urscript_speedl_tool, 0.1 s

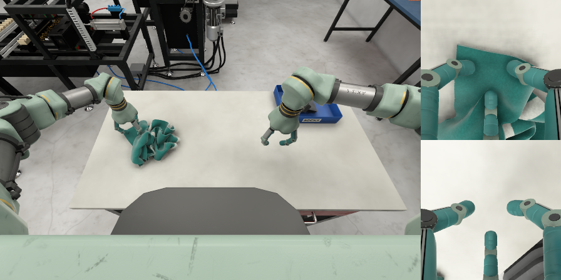R 227 542 351, 0 100 0, 0 0 -100, 46, tips 0 -31 146, 27 16 146, -26 15 146. L -337 646 467, 0 100 0, 12 0 99, 46, tips 0 31 147, 27 -15 146, -26 -15 147. Base. Head 0 57. Camera 1506, 0 84 54, 100 0 0

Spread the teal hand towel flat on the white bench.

speedl(in_tool([0.000, 0.000, 0.000, 0.00, 0.00, 0.00]), a=5) # right
rq_move(173) # right
set_thumb([0.000, 0.000, 0.000]) # right
set_index([0.000, 0.000, 0.000]) # right
set_middle([0.000, 0.000, 0.000]) # right
speedl(in_tool([0.000, 0.002, 0.008, 0.00, 0.00, 0.00]), a=5) # left
rq_move(172) # left
set_thumb([0.000, 0.000, 0.000]) # left
set_index([0.000, 0.000, 0.000]) # left
set_middle([0.000, 0.000, 0.000]) # left
set_base([0.000, 0.000, 0.00])
set_head([0.00, 0.00])
